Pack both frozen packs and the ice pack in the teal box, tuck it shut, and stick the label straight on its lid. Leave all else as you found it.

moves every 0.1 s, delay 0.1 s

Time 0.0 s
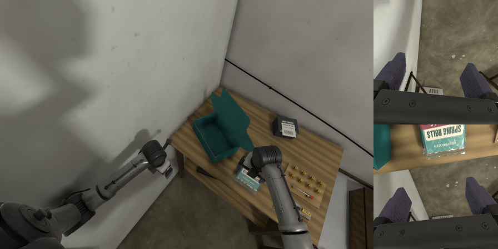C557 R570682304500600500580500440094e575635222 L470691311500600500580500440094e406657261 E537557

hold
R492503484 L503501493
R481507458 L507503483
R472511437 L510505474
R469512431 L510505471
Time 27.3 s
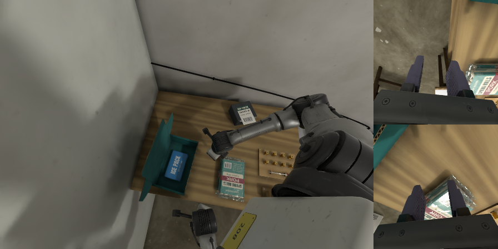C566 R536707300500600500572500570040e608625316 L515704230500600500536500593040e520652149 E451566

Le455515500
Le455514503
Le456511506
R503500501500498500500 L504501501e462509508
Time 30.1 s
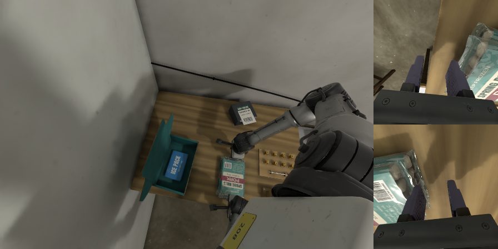C566 R564723304500600501516499599039e615615319 L553723239500600499516501599039e515656171 E451566

hold
R500479497 L500479503
R499459497 L499459503e500500491
R496450498 L496449505e499499491
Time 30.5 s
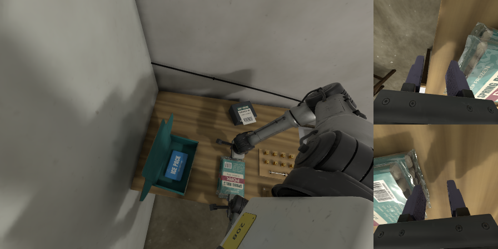C566 R564718304500600501516499599039e617610321 L553719239499600499516501599039e516656169 E451566

R489455499 L490454506e497500494
R480465501499501500500 L479464508
R473476503499502500500 L470475510501501499500
R465486505498502501500 L460485512501502499500
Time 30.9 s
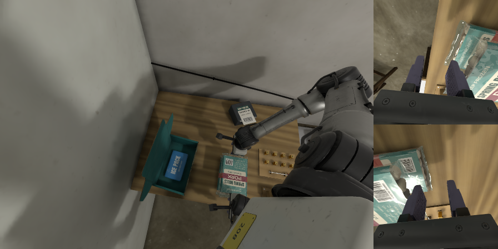C566 R559702306501600501517498599039e617603325 L548702241500600499517501599039e513657167 E451566

R458492505498502501500 L454491513501503500500
R454496507499503501500 L449495515501503500500e469508507
R451499508499503501500 L446497516501503500500e466507508
R449500508499503501500 L444498516e466506508
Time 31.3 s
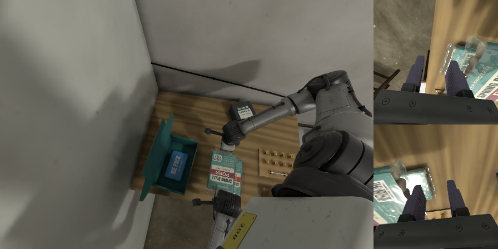C566 R543699309500600501521499598038e609613325 L529700245500600499521501598039e501660169 E451566

R450499508 L445499516501502500500e467504508
R450499508499502500500 L446499516501502499500e467503508
R449499509499502500500 L445498516501502499500e467502509
R449500508499502501500 L445498516501502500500
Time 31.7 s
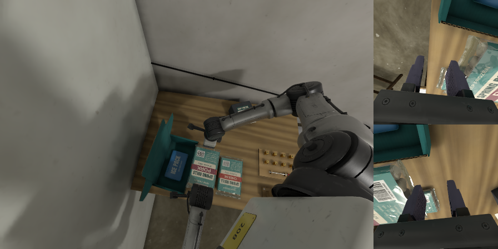C566 R523699314501600501524499597038e595624325 L507700250500600499524501597039e488661172 E451566

R449500508499502501500 L446498516501502500500
R449499508499502501500 L446498516502502500500
R452499507499502501500 L449498515502502500500
R468499503 L466498510
